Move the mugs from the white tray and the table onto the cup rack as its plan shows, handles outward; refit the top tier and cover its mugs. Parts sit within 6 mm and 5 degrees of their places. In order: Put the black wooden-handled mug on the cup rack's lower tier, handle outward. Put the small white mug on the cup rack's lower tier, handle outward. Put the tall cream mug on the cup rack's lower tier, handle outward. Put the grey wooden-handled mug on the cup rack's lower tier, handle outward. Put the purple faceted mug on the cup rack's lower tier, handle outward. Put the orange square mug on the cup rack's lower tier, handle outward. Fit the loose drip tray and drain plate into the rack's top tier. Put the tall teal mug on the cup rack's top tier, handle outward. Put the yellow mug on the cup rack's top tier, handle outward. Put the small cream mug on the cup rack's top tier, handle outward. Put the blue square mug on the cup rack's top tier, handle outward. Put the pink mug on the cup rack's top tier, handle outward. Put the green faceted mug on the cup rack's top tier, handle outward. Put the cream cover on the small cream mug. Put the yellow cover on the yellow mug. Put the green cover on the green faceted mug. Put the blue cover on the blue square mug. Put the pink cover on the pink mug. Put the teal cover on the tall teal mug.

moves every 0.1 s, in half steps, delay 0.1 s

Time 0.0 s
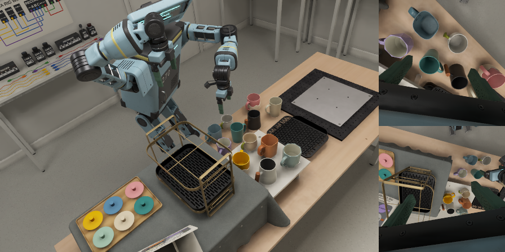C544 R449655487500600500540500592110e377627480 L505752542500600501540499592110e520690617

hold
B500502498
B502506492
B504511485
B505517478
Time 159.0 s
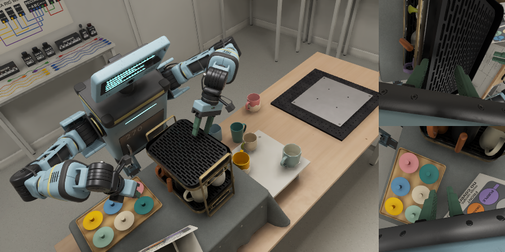C544 R416702384515594531596494473020e336671384 L476689436462586466436449443052e512660528

hold
L502498501
hold
hold
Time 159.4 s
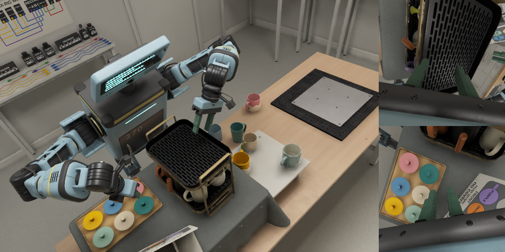C544 R415702384515594531596494473020e336671384 L477687437463586466436450442052e511658528

R508488507 L500484500
R518474516 L500468500
R533452529e533464511 L500450500
R547434541 L500442500
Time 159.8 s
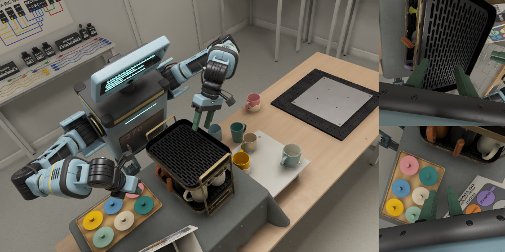C544 R418698386515594531596494473020e337670384 L477683437463586466436450442052e510657528

R560416550 L500446500
R566410555 L500462500
R562414554 L500480500
R551426548
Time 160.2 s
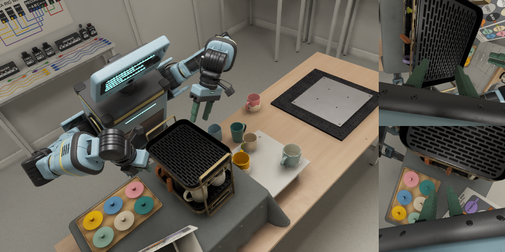C544 R431680397515594531596494473020e351659389 L477672437463586466435450442052e507653526

R538448533498500499500e543464530
R524466521
R511484509
hold
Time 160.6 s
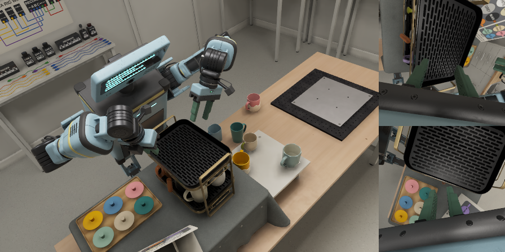C544 R438669404515594530596494473020e361652395 L477672437463586466435450443052e507653526

hold
hold
hold
R498500499
hold
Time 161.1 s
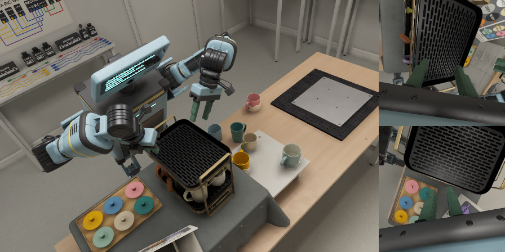C544 R438669404515594530596493473020e362651395 L477672437463586466436450442052e507653526

hold
hold
B500501502
B500504507
B500509514
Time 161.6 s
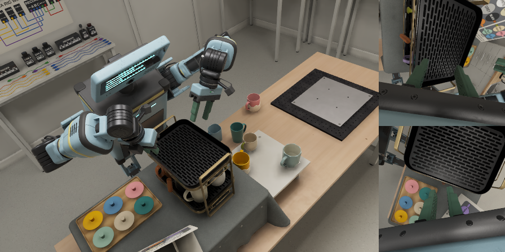C544 R438669403515594530596493473020e362651395 L477672437463586466436450442052e507653526

B499514522
B499519530
B499523536
B498526541
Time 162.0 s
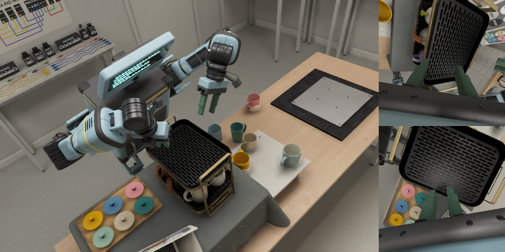C544 R449669411513594531598493479020e373651398 L486672447465587464439450438052e510653538

B498529546
B498532552
B497534555
B497536557
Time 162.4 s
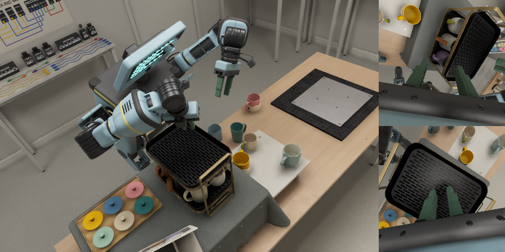C544 R475669433508594533600493495020e406651410 L505672475471586459450450429052e514653573

B497537558
B497537558
B497536558
B497535557
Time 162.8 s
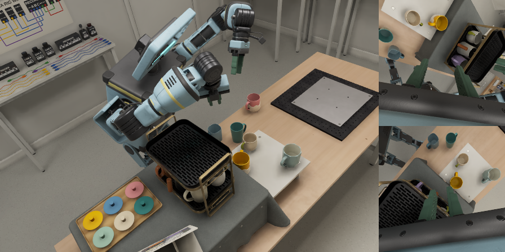C544 R495669459502594534599494511020e427651423 L519672504478586455462450423052e514653598

B498533554
B498531549
B498528544
B498525539
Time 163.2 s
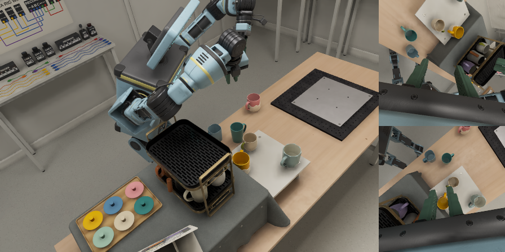C544 R513669489497594534596494527020e452651442 L529672538486586452475449417052e508653629

B499521533
B499517527
B500512520
B500507512
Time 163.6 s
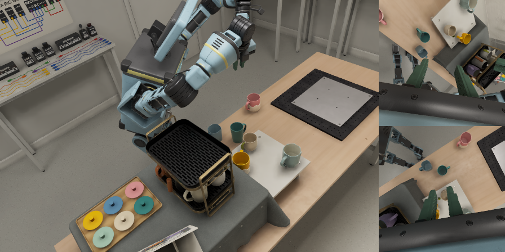C544 R521669510493594533593494537020e465651456 L532672560491586450484449415052e502653648

hold
hold
hold
hold
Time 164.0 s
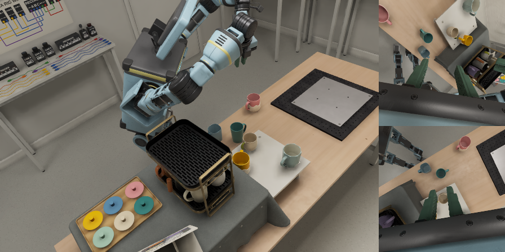C544 R522669513493594533592493539020e468651459 L532672564492586450485450415052e500653652

hold
R505512503500494500500
R511530504500484500500
R521556506498472500500
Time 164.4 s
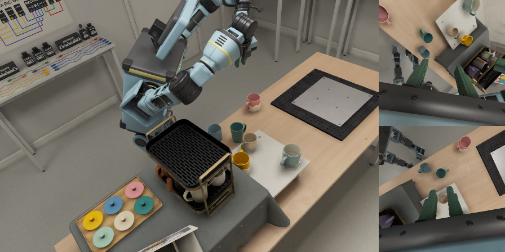C544 R523670513492594533591493540020e468652459 L532672564492586450485450415052e500653652

R532578508496460501503
R539600513496450503500
R545612514498444500500e553552535
R547618514498440500500e551552544
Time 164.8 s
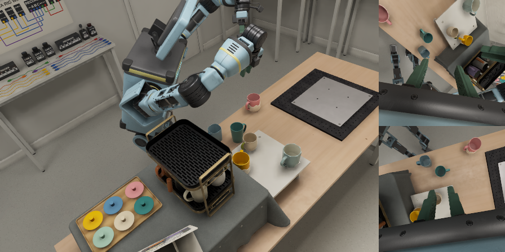C544 R529686515483595528576495564023e477660463 L532672564492586450485450415052e500653652

R545618512496438499503
R535616514496440499500
R522618518498440498500
R500616522498440498500
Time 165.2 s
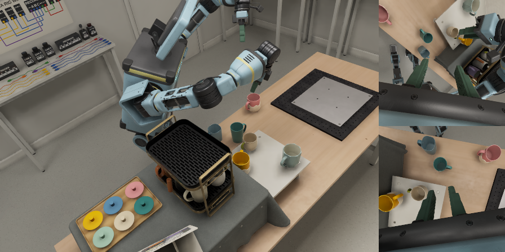C544 R539712518473595515540496591026e487673473 L532672564492586450485450415052e500653652

R480614524497440496503
R464614527497440496500e508542499
R456614528498442498500e506540499
R452612529498442498500
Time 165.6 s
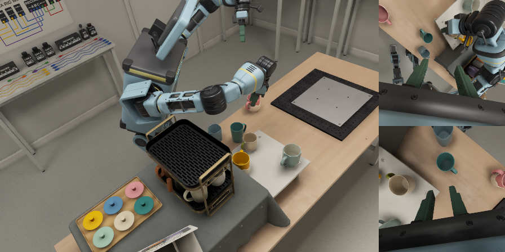C544 R535738524472596501495498600029e491684475 L532672563492586450485450415052e500653652

R453612531500442498503
R458598528500448498500
R463584523500458498500
R475560517502470498500
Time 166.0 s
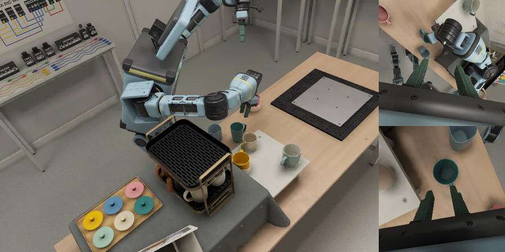C544 R525762530476596488455500589032e493694477 L532672564492586450485450415052e500653652

R486538511502480498500
R493518505
hold
hold
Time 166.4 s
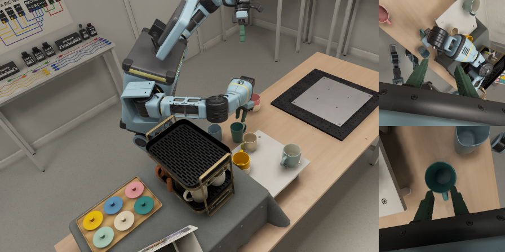C544 R521771533479597485441500580032e493699478 L532672564492586450485450415052e500653652

hold
hold
R509506504
R516514509
R523530516
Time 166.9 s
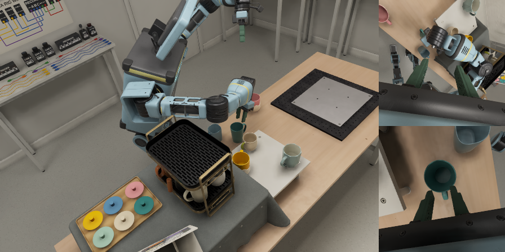C544 R523772534479597485441500581032e494700480 L532672563492586450485450415052e500653652

R530544519498500500500
R526556518
R518562511
R507558505
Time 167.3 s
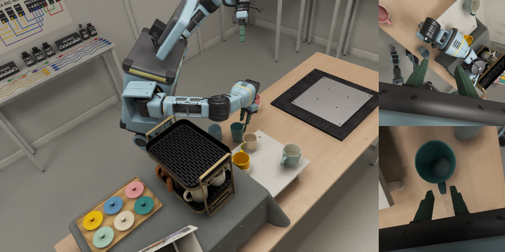C544 R528782537478596484441500581032e495705487 L532672564492586450485450415052e500653652

R502550500
R498540500
R498530498e499510506
R498520498
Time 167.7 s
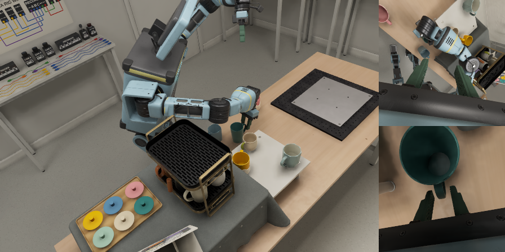C544 R528792537479596484441500581032e495712490 L532672563492586450485450415052e500653652

R500512498
hold
hold
R500500500500500500468
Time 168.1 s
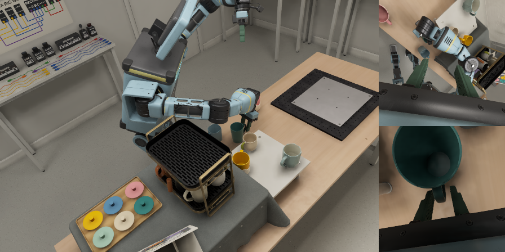C544 R528795537479596484441500581032e495713491 L532672563492586450485450415052e500653652

hold
hold
hold
hold
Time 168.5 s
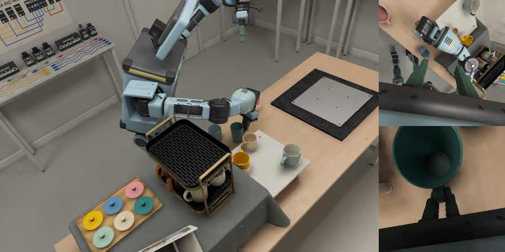C544 R528795537479596484441500581012e495713491 L532672564492586450485450415052e500653652

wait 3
R500494500 L501512508499504496500
R502484500 L505528517499508492500
R506464497500504500500 L510552533497514484500
R509444492500510500500 L514572546498520476495
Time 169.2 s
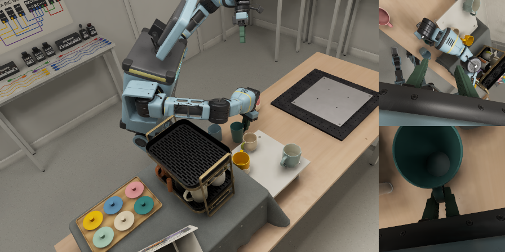C544 R528793537479596484441500581012e495712490 L533675565493586450481450416052e501655655

R517422481500522500500 L519592560499526472500
R525406469500536500500 L520604567500530467497
R535398457500548500500 L523610571502532465500e480562573
R542394450500556500500 L523612571504532465496e474558568
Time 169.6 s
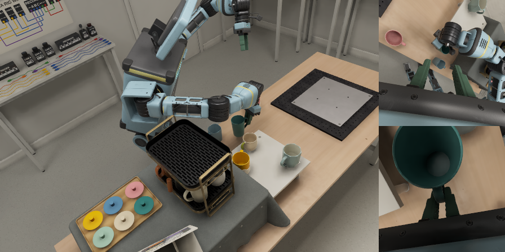C544 R532777533477597488455500589012e495704484 L537694577501586450456455422044e499667669

R546394449500560502500 L521610569506532466500
R548394449500562500500 L521610569508530466497
R549392446500562498500e492446487 L521608571508530468500
R547394447500560500500 L521608571510532468500
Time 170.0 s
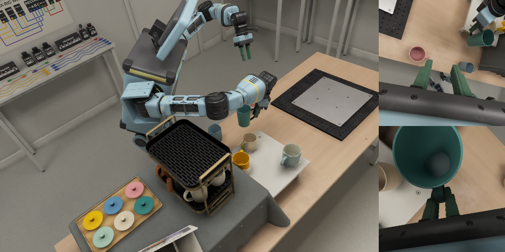C544 R542754522474597500498500600012e493694478 L541718592512587451429473434037e493680683

R543394448500560500500 L520596564511528472500
R536396449500562500500 L515584552510522476497
R523390449500564498500 L511558537507516482500
R506390452500562498500 L506536523506510491500
